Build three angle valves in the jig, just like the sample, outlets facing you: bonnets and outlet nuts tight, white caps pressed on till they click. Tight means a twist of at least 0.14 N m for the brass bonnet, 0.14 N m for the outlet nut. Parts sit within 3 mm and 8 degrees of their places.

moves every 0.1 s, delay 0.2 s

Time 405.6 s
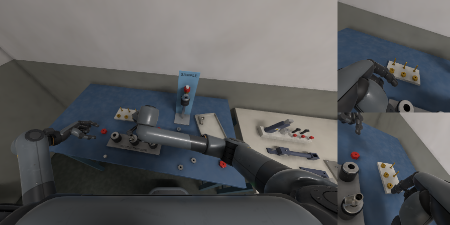C551 R463635337502600501441501581059t517494623i528594627m506544576r487540566e559605288 L398633326573567511527485405035t517489624i527419625m506456575r487460567e416617223 E500552

R559505498499491500500t500512500i499490500
R561505499499490500500t500512500i499487500
R561505499500490500500t500511500i499488500
R562504499500490500500t500509500i499488500
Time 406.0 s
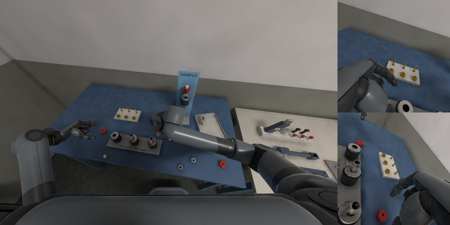C551 R488637336501600501431501573039t517509624i527584625m506544576r487540566e581604281 L398633326573567511527485405035t517489624i527419625m506456575r487460567e416617223 E500552

R562504499499490499500t500507500i500495500
R562504499499490499500t500507500i500495500
R561504499500489500500t500499499i500496499m500500499
R562505500500489500500t500503499i499490498m500500497r500500499
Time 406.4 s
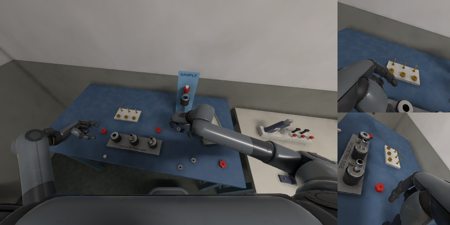C551 R515639336502600501421501561022t517520624i526572625m506544576r487540566e604592270 L398632326573567511527485405035t517489624i527419625m506456575r487460567e416617223 E500552

R562505501499490500500t500502500i500499500m500500499r500500501
R561505504499489500500t500505500i500498500r500501500
R561506509499489499500t500500501i500504501m500500501r500500501
R559507517500488499500t500502500i500499500
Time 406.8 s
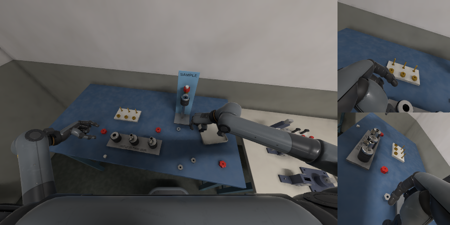C551 R542641335501600501412501547016t517523623i525566624m506544574r487540566e619573260 L398632326573567511528485405035t517489624i527419625m506456575r487460567e416617223 E500552

R553509526500487500500t499500500i500502501
R535511540499488500500t500501500
R515513551499489500500
R495514556499492499500
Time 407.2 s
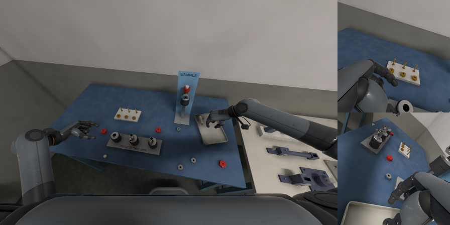C551 R567643344501600501405500531015t517524624i525568625m506544574r487540567e621565260 L398632326573567511528485405035t517489624i527419625m506456575r487460567e416617224 E500552

R483513555500494499500
R480511549500495499500
R483510540501497499500
R490512526501498499500
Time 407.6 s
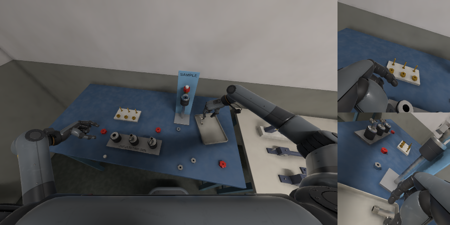C551 R565649367500600500402500519015t517525624i525568625m506544574r487540567e608578279 L398633326573567511528485405035t517489624i527419625m506456575r487460567e416617223 E500552

R495515512
R499510504
hold
R500500500
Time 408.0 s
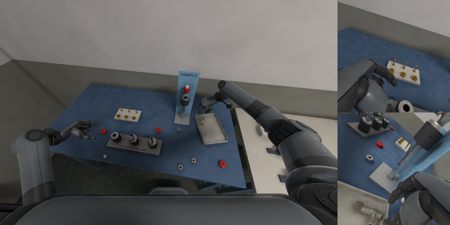C551 R561654377500600500401500516015t517525624i525568625m506544574r487540567e595581292 L398633326573567511528485405035t517489624i527419625m506456575r487460567e416617223 E500552

R499500500
R499501499
R498503494500502500500
R497507487500504500500e513500488
